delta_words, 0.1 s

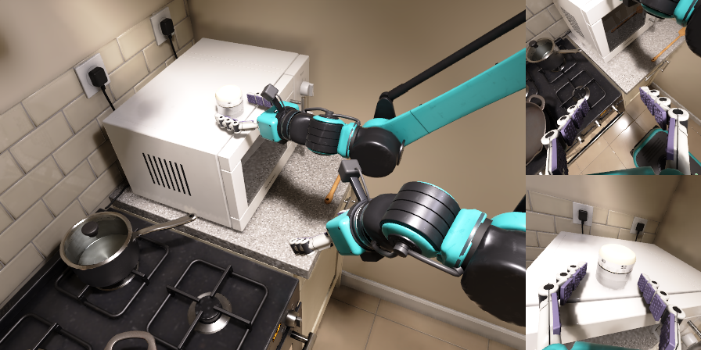R -101 537 773, -72 18 67, 68 0 73, 92. L 58 551 420, -34 77 55, 85 0 53, 92. Camera 827, -5 70 71, 100 7 0

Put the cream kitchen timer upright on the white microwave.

R right 22 up 8 near 20 tipnear 3 tipright 4 L right 1 near 1
